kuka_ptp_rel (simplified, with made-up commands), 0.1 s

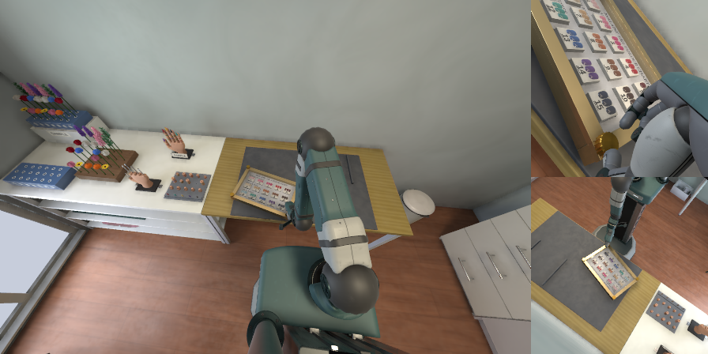R joints -14 67 135 -60 0, 395 100 60, 2 1 -100, 97 24 2, 16, tips 17 25 106, 17 68 108, 6 44 74. Torso joints 807. Base. Camera 11 181 967, 56 6 -83, 11 -99 0

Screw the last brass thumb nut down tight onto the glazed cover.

PTP_REL {A1 -0.51, A2 0.02, A3 -0.14, A4 -0.05, A5 -4.27}
GRIP(16.3)
